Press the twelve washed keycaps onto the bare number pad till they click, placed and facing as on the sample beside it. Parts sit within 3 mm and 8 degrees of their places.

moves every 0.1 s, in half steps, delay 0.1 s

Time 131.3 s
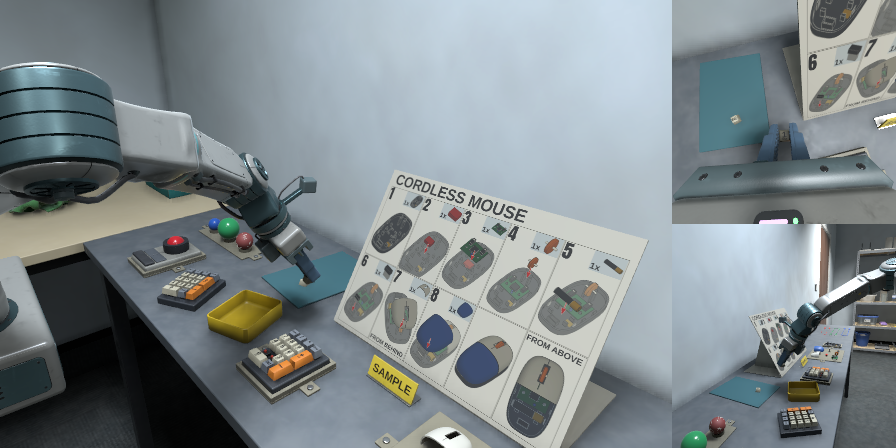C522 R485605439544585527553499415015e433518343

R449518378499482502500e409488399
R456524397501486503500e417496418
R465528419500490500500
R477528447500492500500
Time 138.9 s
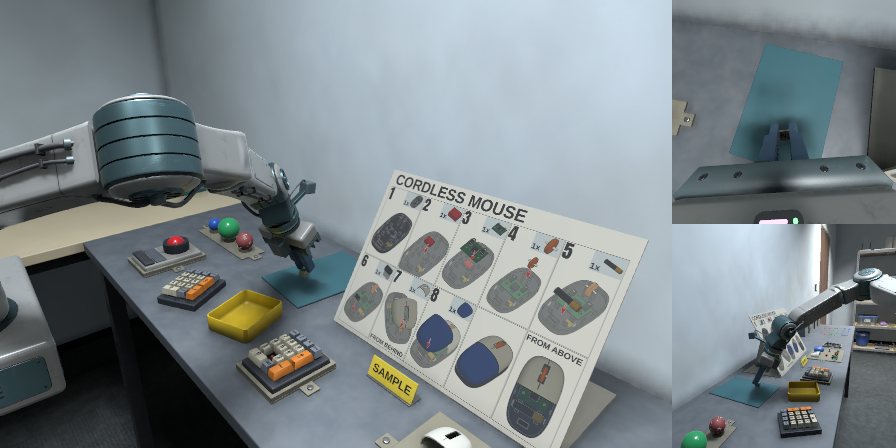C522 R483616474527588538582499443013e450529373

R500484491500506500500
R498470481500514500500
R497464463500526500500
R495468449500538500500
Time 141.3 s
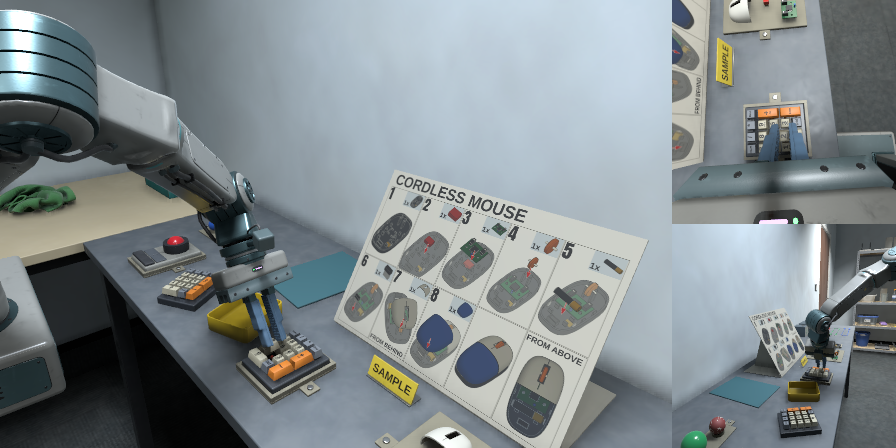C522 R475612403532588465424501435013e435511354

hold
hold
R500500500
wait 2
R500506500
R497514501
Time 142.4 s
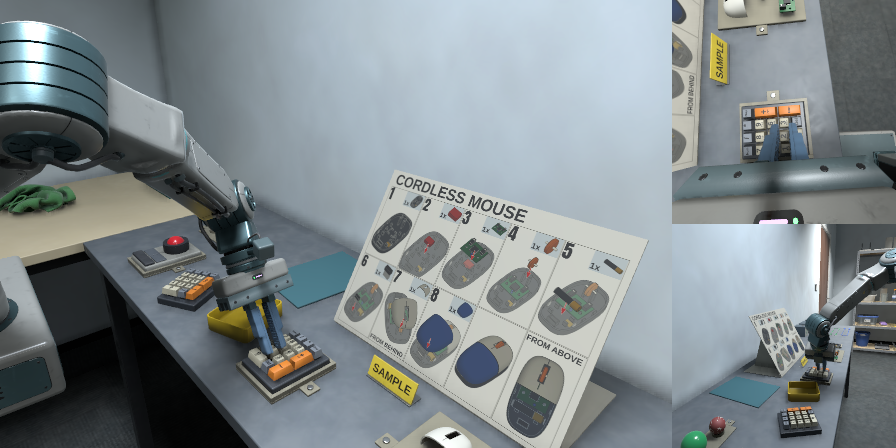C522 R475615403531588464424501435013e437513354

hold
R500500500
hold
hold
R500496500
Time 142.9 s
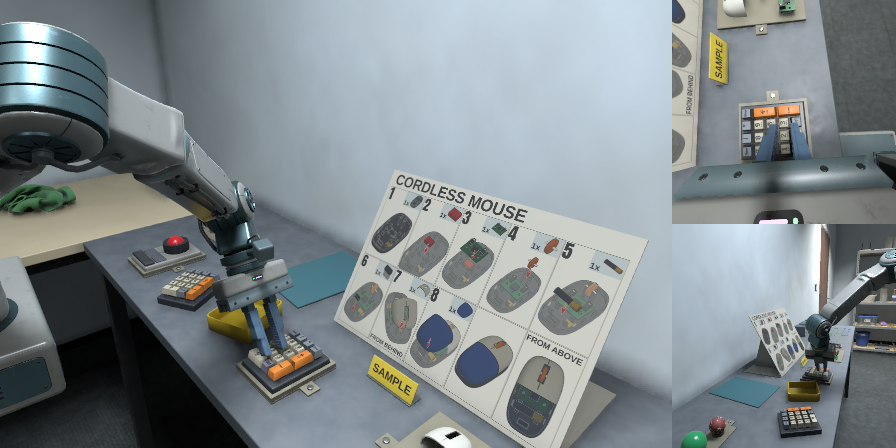C522 R475615403531588464424501435018e437513354

R500492500e499500497
R500492500e498500495
hold
hold
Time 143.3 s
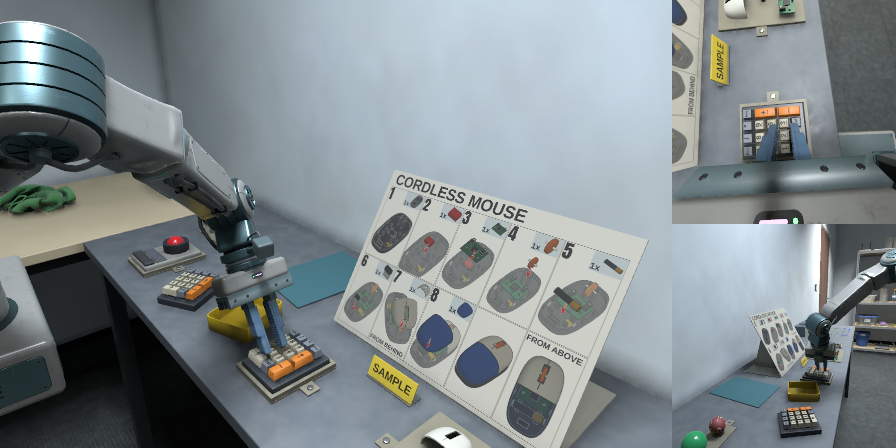C522 R475614403531588464424501435018e437513354

hold
R500500500500500500482
hold
R500504500
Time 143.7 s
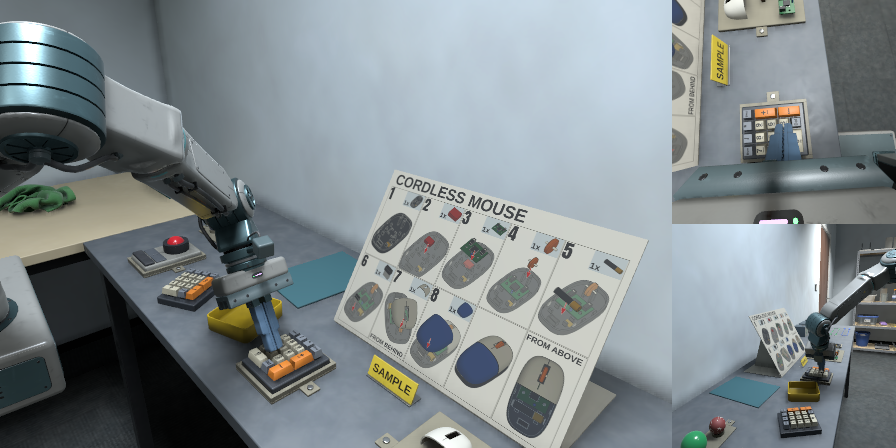C522 R475614403531588464424501435000e436513354

R500508500
R499512502
R500516500
R500520500499500502500
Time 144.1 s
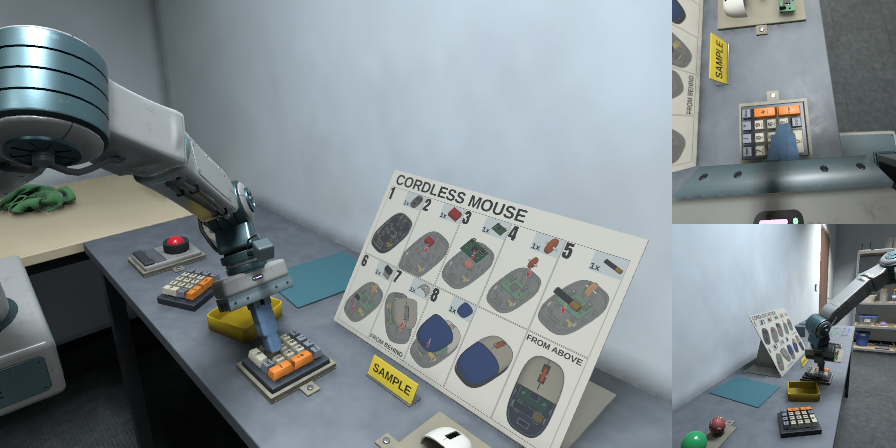C522 R475615403532588464424501435000e437514354

R500526500
R500526500
hold
hold
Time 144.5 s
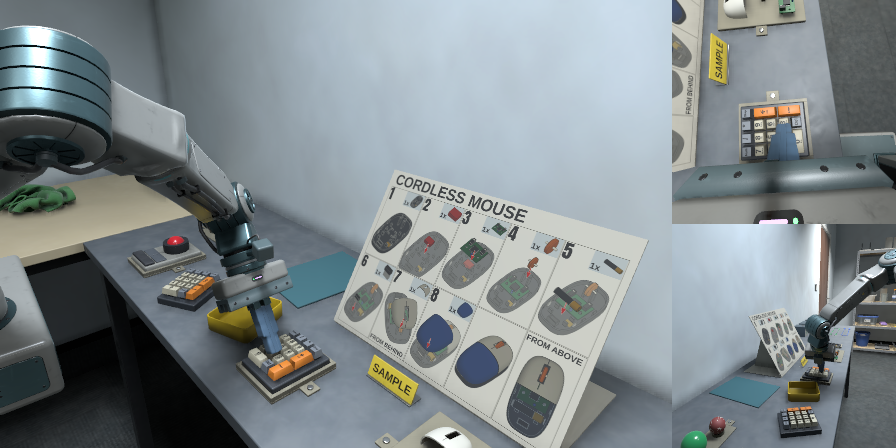C522 R475616403532587463424501435000e438514355

R500506500
R499482502e488488492
R494448508e477468493
R485416513500500500540e465446499
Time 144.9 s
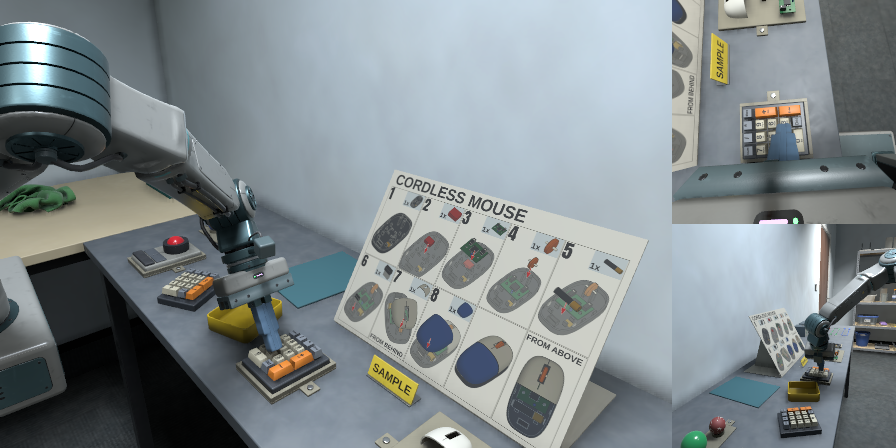C522 R475613404531588464424500435000e437513355

R476398526500500500540e460432510
R469394536500500500540e457432515
R467404537500500500540e463442518
R471424533500500500540e470456517
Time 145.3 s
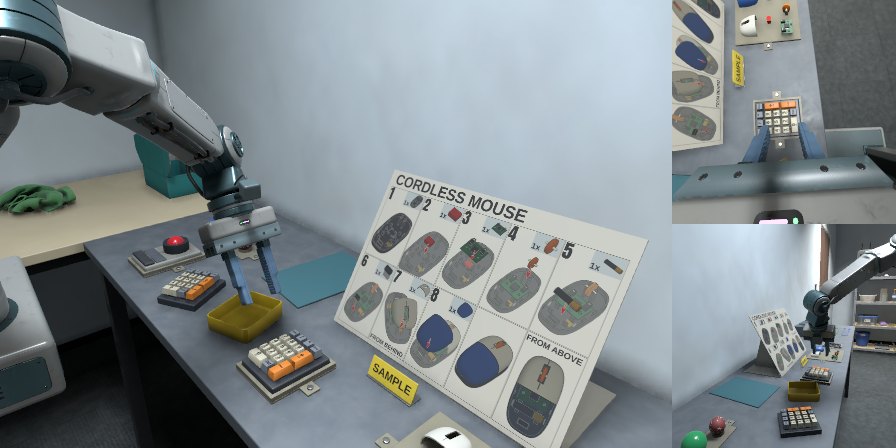C522 R470592410531588464424500435055e429500356

R480448524500502500540e481470513
R488466516500502500530
R493482510
R496492505
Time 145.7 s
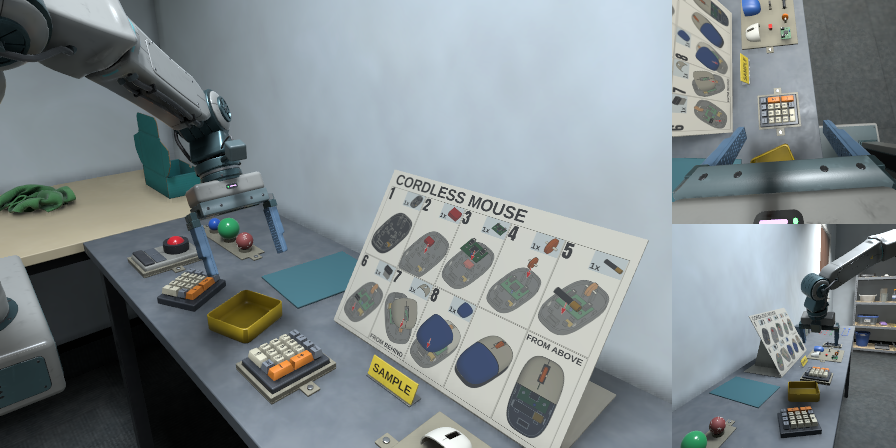C522 R466582414531588464424501435110e424493359

hold
hold
hold
hold
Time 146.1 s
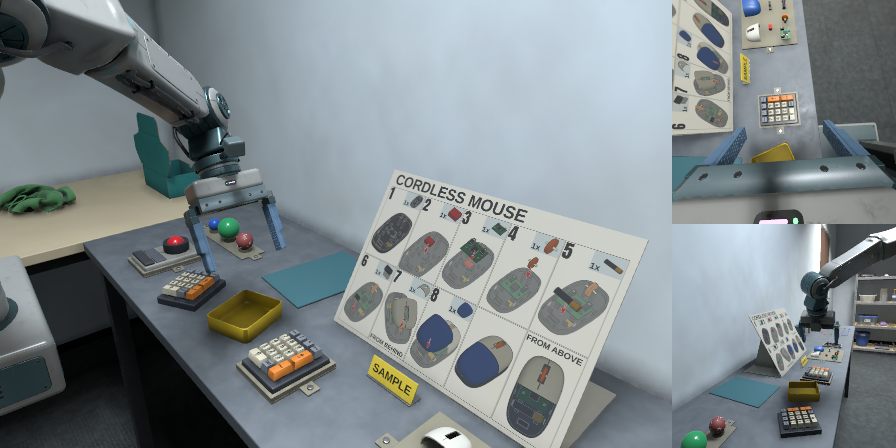C522 R465581415531588464424501436110e423492359

hold
hold
hold
hold
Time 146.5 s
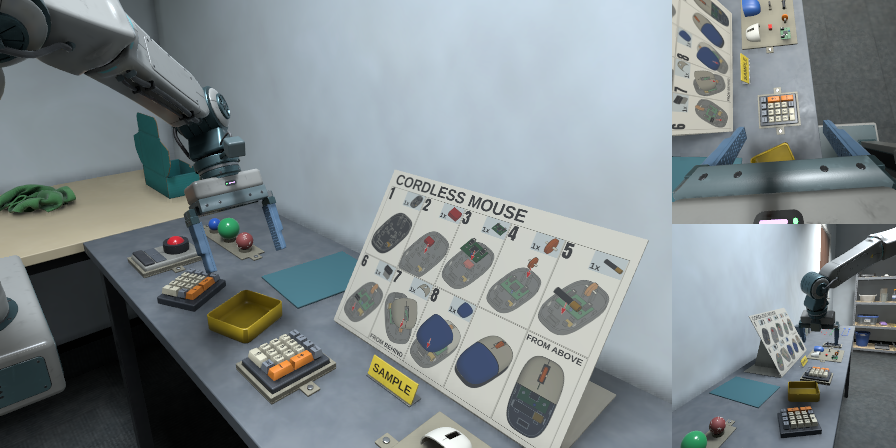C522 R465581415531588464424501436110e424493359

done
